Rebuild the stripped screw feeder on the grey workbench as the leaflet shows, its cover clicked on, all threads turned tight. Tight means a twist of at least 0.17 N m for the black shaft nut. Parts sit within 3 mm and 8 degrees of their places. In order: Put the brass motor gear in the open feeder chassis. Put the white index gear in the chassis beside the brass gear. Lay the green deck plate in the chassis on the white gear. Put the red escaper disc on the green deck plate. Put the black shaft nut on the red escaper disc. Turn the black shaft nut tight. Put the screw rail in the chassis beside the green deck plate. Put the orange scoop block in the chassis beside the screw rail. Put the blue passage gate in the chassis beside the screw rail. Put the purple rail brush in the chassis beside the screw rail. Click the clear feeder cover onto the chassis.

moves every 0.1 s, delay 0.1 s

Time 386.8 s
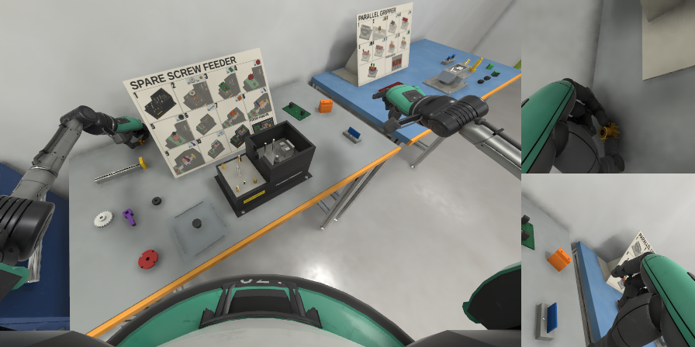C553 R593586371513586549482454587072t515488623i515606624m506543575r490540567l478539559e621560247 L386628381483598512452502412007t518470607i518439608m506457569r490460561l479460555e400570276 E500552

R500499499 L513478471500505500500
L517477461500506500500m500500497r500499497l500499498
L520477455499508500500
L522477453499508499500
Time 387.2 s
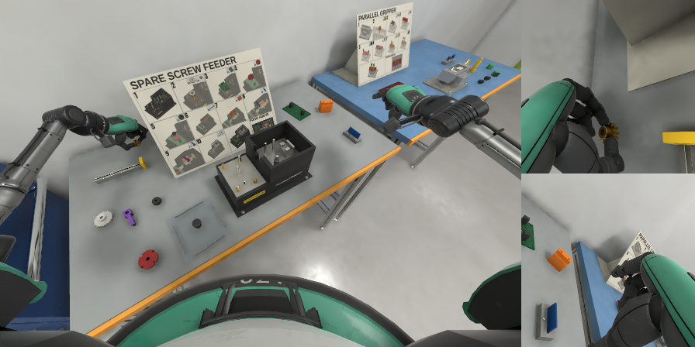C553 R593585371513586549482454587072t515488623i515606624m506543575r490540567l478539559e621560247 L391619368483598513446502416007t518469607i518439608m506457565r490460558l479460553e391571262 E500552

L523478452499508499500m500499498r499499499l500499498
L523478452499508499500e474473458
L522478453499509499500e476467461
L524478453499509499500m500499499r500498499e483470463
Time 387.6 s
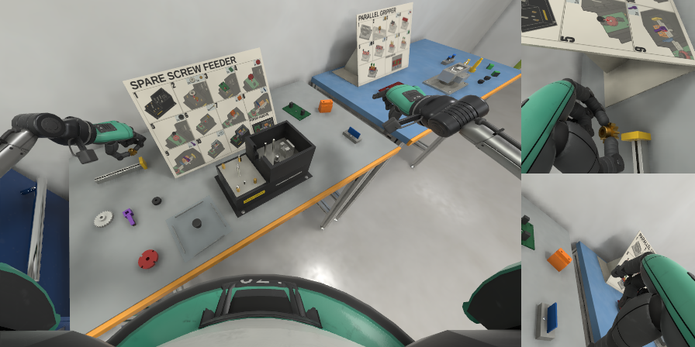C554 R593585371513586549482454587072t515488623i515606624m506543575r490540567l478539559e621560247 L401609348484598515437502423007t518469607i518439608m506456563r490459557l478458551e380564244 E500552

L527478454499510499500e492484465
L529479455499512499500e501501467
L530481455499513500500
L530480457499513500500
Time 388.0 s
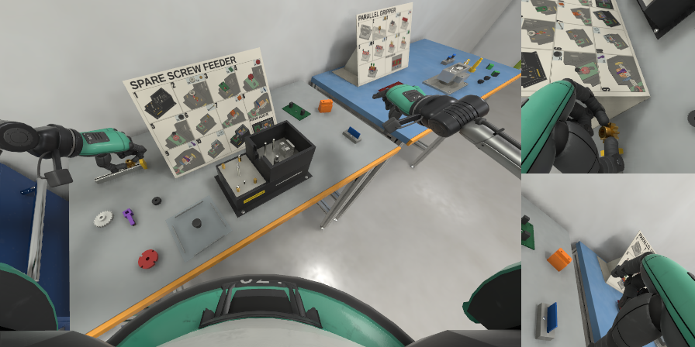C553 R593585371513586549482454587072t515488623i515606624m506543575r490540567l478539559e621560247 L412600330487598518425502433008t518469607i518439608m506455563r490457556l478458551e376558228 E500552

L532482462499514500500
L535483470499515500500
L540487482498516500500
L544490494499518500500
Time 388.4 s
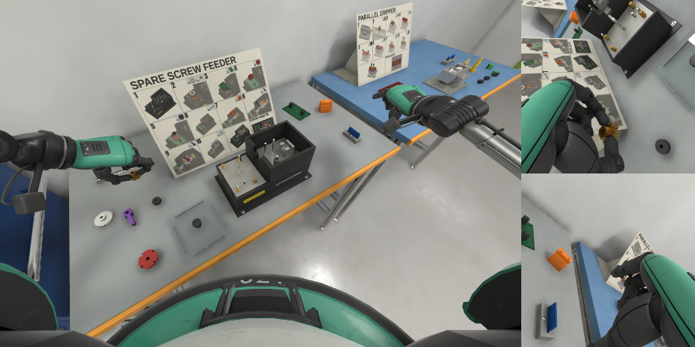C553 R593585371513586549482454587072t515488623i515606624m506543575r490540567l478539559e621560247 L426593315490598520413502450008t518469607i518438608m506455562r490457556l478458551e379562220 E500552

L547492501499518499500
L548494503500518499500e483448543
L538497501500514499500e487445536
L523499500500508499500
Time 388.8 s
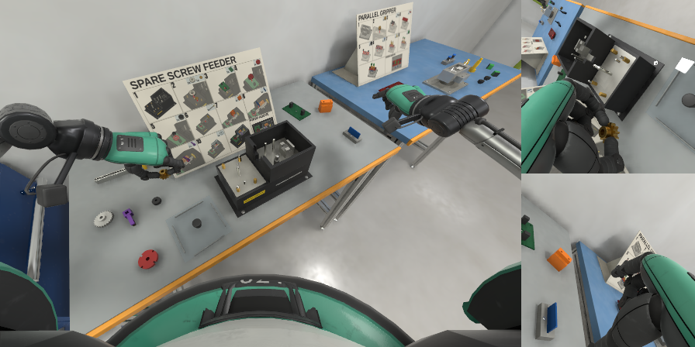C554 R593585370513586549482454587072t515488623i515606624m506543575r490540567l478539559e621560247 L446590315495598521404501474008t518469607i518438608m506455562r490457556l478458551e373548233 E500552

L516499500500505499500
L516499500500505499500
L517500499500505499500
L516500500500505499500
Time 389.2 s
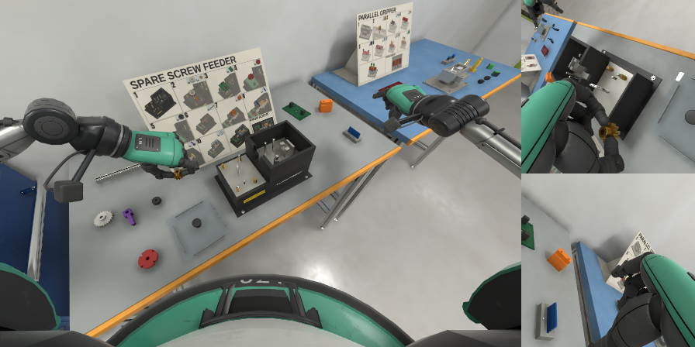C553 R593585371513586549482454587072t515488623i515606624m506543575r490540567l478539559e621560247 L453590314498598520402501482008t518469607i518438608m506455562r490457556l478458551e374547241 E500552

L519500499500506500500
L529500496500510500500
L540501492500514500500
L541502488500517500500
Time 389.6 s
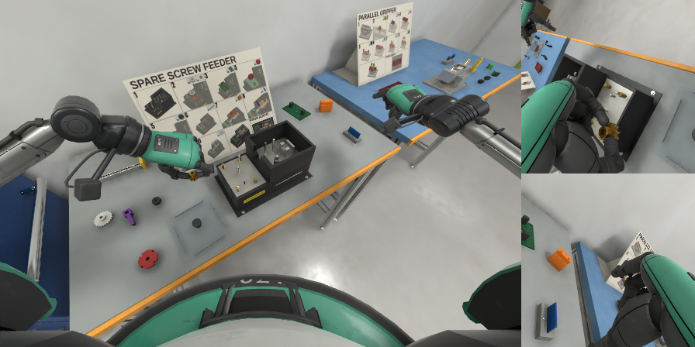C553 R593585371513586549482454587072t515488623i515606624m506543575r490540567l478539559e621560247 L464590313500598520400502494008t518469607i518438608m506455562r490457556l478458551e379558248 E500552

L536503486500519500500
L531504491500519500500
L528505501500519500500
L526506517500518499500
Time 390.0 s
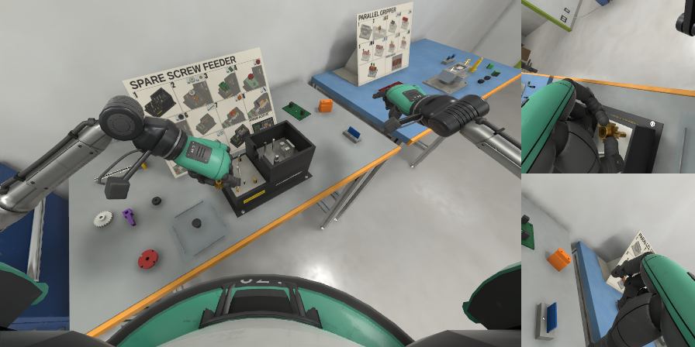C553 R593585371513586549482454587072t515488623i515606624m506543575r490540567l478539559e621560247 L479592309505598520402501520008t518469607i518438608m506455562r490457556l478458551e388569259 E500552

L524507528500518499500
L520510529500515500500
L515512523500511500500
L508511513500506500500
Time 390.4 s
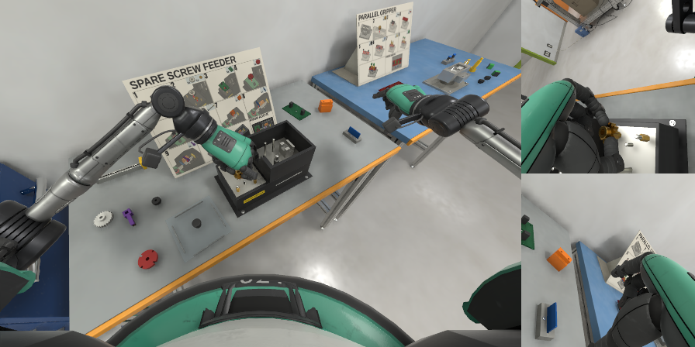C554 R593585370513586549482454587072t515488623i515606624m506543575r490540567l478539559e621560247 L488596319510598518410502543008t518469607i518438608m506455562r490457556l478458551e401574272 E500552

L502509504
L500505500501500500500
hold
hold
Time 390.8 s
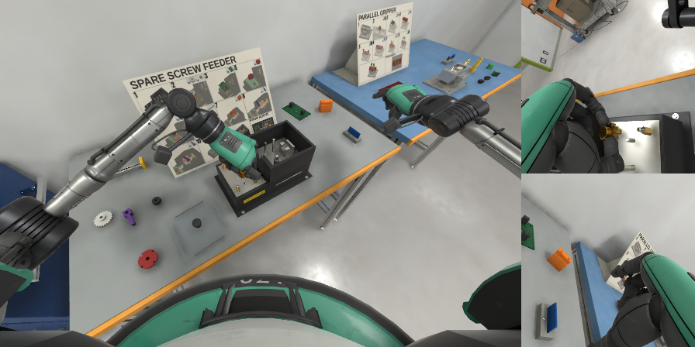C553 R593585371513586549482454587072t515488623i515606624m506543575r490540567l478539559e621560247 L490599321511598518411502546008t518469607i518438608m506455562r490457556l478458551e405575275 E500552

hold
hold
L500500501499500502500
L500501503498500503500
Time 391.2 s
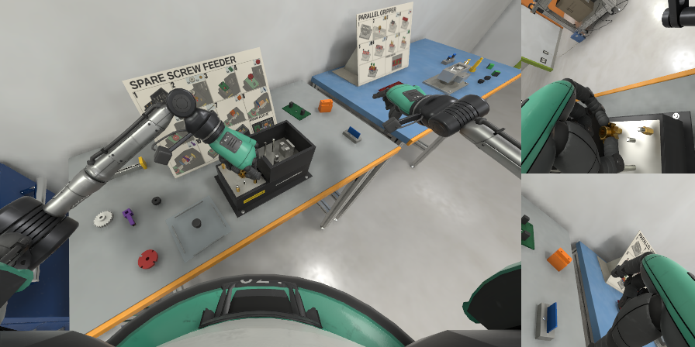C554 R593585371513586549482454587072t515488623i515606624m506543575r490540567l478539559e621560247 L490599321510598517411501546008t518469607i518438608m506455562r490457556l478458551e405575275 E500552

L500501504498500504500
L500501504498500504500
L500501502
L501502501
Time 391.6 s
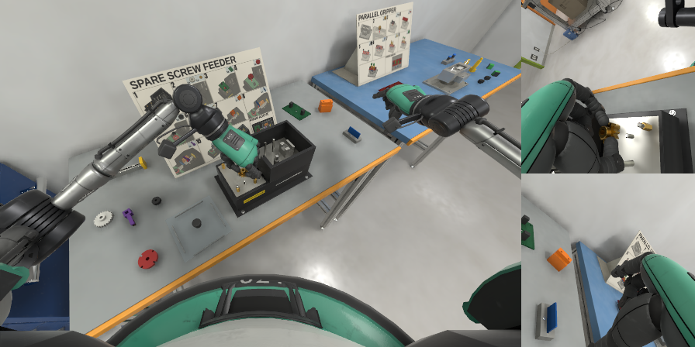C554 R593585371513586549482454587072t515488623i515606624m506543575r490540567l478539559e621560247 L489600323505599514411498546008t518469607i518438608m506455562r490457556l478458551e407574278 E500552

L500504500
L500505500
L500505500
L500505500
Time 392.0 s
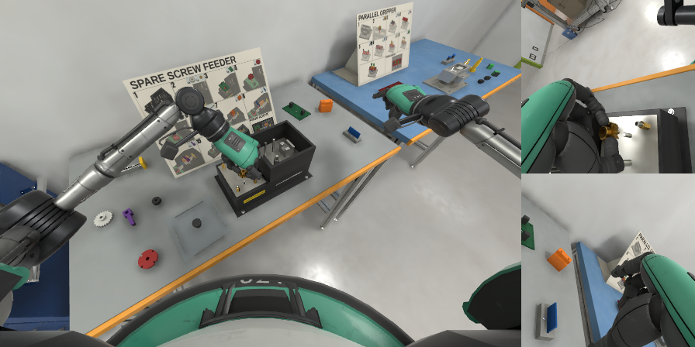C553 R593585371513586549482454587072t515488623i515606624m506543575r490540567l478539559e621560247 L490602323505599515411498546008t518469607i518438608m506455562r490457556l478458551e408575278 E500552

L500505500
L500505499
L500505499
L499506500
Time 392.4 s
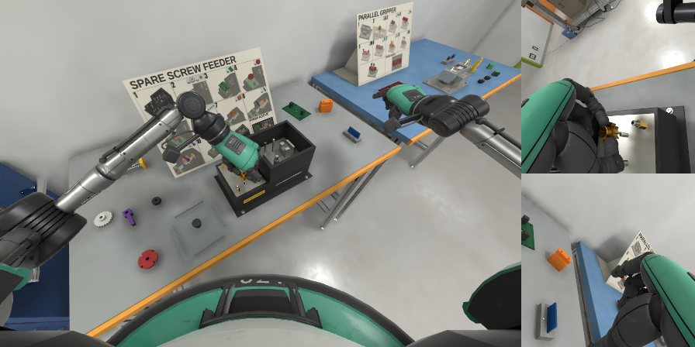C554 R593585371513586549482454587072t515488623i515606624m506543575r490540567l478539559e621560247 L490604323505599515411498546008t518469607i518438608m506455562r490457556l478458551e408575277 E500552

L499506500
L500505500
L500505500
L500505500
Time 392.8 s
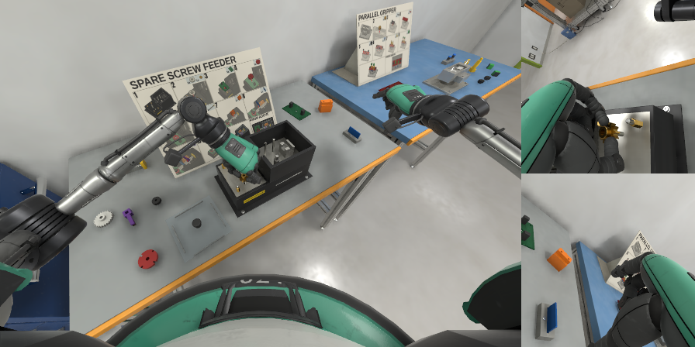C554 R593585371513586549482454587072t515488623i515606624m506543575r490540567l478539559e621560247 L489606323505599515411498546008t518469607i518438608m506455562r490457556l478458551e407576276 E500552

L500505500
L500505500
L500506499
L500506500
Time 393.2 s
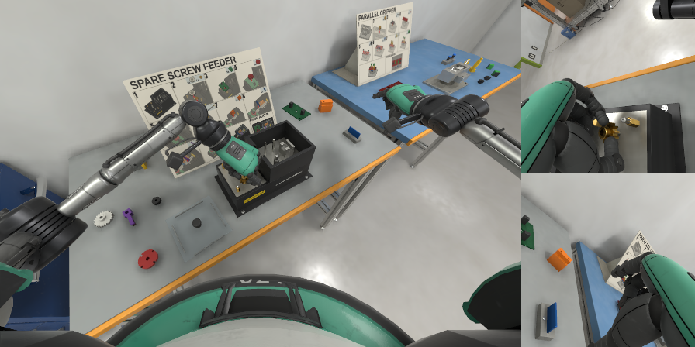C553 R593585371513586549482454587072t515488623i515606624m506543575r490540567l478539559e621560247 L490609323505599515411498546008t518469607i518438608m506455562r490457556l478458551e408577276 E500552

L500506500
L500505500
L500505500
L500503500
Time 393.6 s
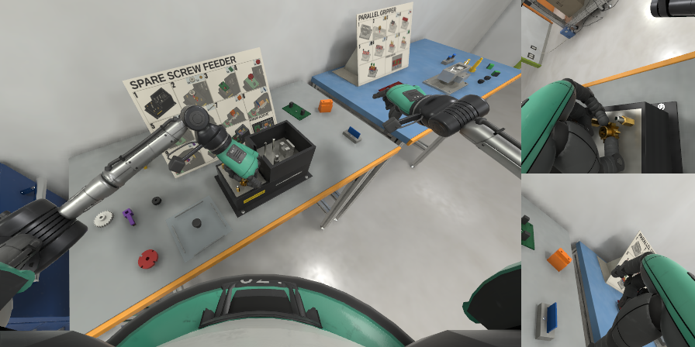C554 R593585371513586549482454587072t515488623i515606624m506543575r490540567l478539559e621560247 L490611323505599515411498546008t518469607i518438608m506455562r490457556l478458551e408577275 E500552

hold
hold
L500502500499500500500t500497499i501504499
Lt501500500i500501500
L500501500t500501500i500499500
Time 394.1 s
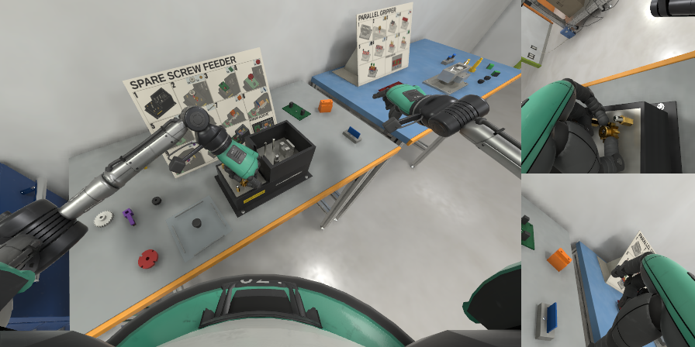C553 R593585371513586549482454587072t515488623i515606624m506543575r490540567l478539559e621560247 L490612323505599514411498546008t518469606i518438609m506455562r490457556l478458551e408578275 E500552

Lt500502500i500498500
Lt500503501i500498500
Lt500504501i500497500
Lt499503500i499497500
Lt500500499i499497500
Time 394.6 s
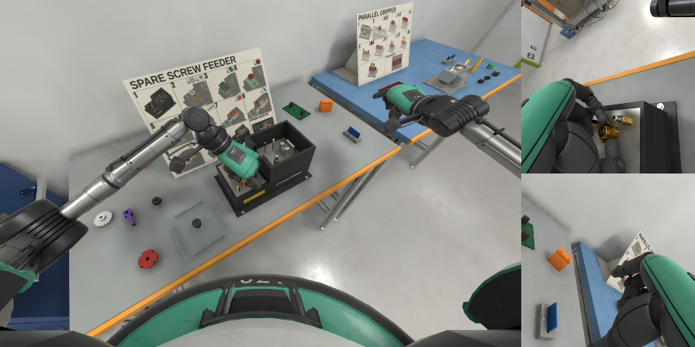C554 R593585371513586549482454587072t515488623i515606624m506543575r490540567l478539559e621560247 L489612323505599514411498546013t518473607i518435608m506455562r490457556l478458551e408578275 E500552

hold
hold
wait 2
L500497500
L499492500501500500500
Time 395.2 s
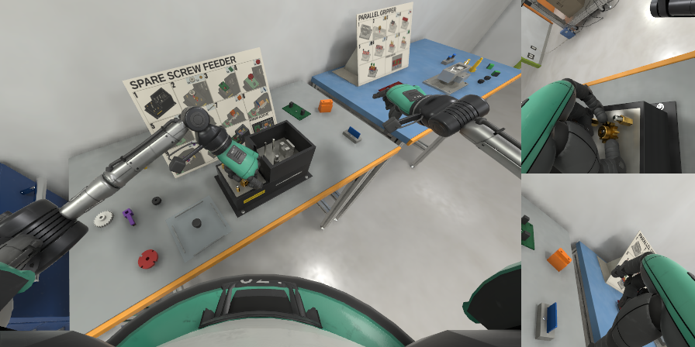C554 R593585371513586549482454587072t515488623i515606624m506543575r490540567l478539559e621560247 L490611323505599514411498546013t518472606i517433608m506455562r490457556l478458551e408578275 E500552

L495488501503498499500m500501503r500502502l500501502
L489486502506496497500t499500500m500502507r500501504l500501503
L481487502510494495500i500501499m500502507r500503504l501503504
L474488504513492493500m500501507r500501506l501501505
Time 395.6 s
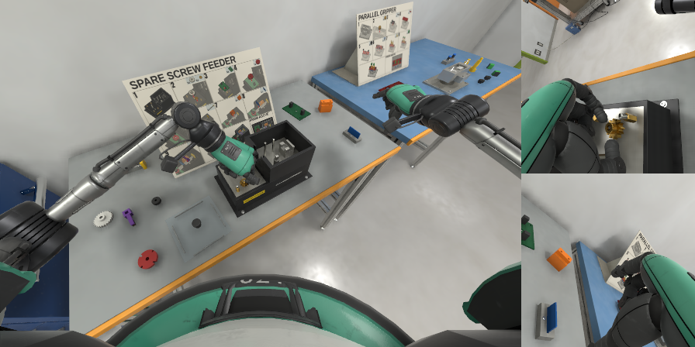C554 R593585371513586549482454587072t515488623i515606624m506543575r490540567l478539559e621560247 L487607323508598520410498543012t518472606i517433608m506457567r490458559l478459553e405577273 E500552

L467490505513490493500m500500505r500500504
L460491508511487494500r500500504l500500503
L455492510508485496500m500499502
L451493512506483497500r500500502l500500502
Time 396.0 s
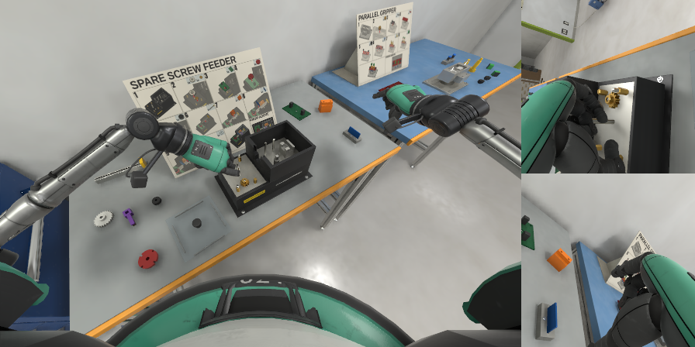C553 R593585371513586549482454587072t515488623i515606624m506543575r490540567l478539559e621560247 L472602327511592538404500527012t517472606i517434607m506457573r490459564l478461558e391573260 E500552

L448495513503482498500r500500502
L447497513501481498500
L454499512500483499500
L465501509500488499500
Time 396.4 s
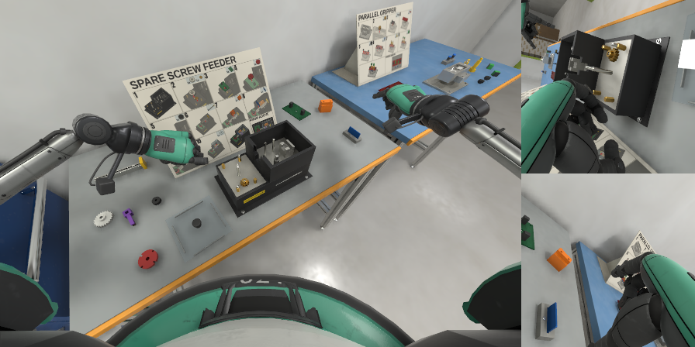C554 R593585371513586549482454587072t515488623i515606624m506543575r490540567l478539559e621560247 L450600333503590544400503501012t517472606i517434607m506456574r490460566l478461559e380562247 E500552

L478501506500493500500
L490501503500496500500
L498500501
hold
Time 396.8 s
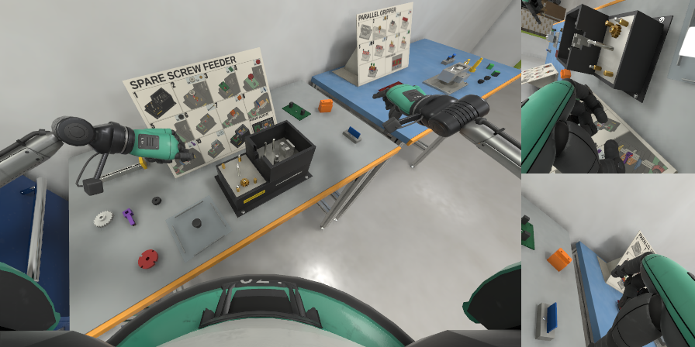C554 R593585371513586549482454587072t515488623i515606624m506543575r490540567l478539559e621560247 L442601335499590544400504491012t517472606i517434607m506456574r490460566l478461559e377556243 E500552

hold
B500498503
B500492513
B500482528
L503499500 B500473543
